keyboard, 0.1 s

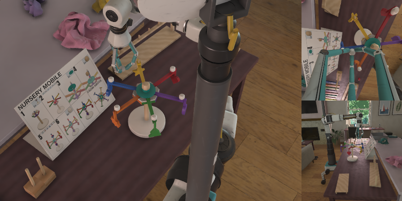R -121 1260 1134, 0 100 0, 57 0 -82, 17, tips 0 -14 199, 14 8 199, -13 8 199. Base. Camera 1574, -1 79 61, 100 1 0

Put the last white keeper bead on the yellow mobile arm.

> d13 w20 x15
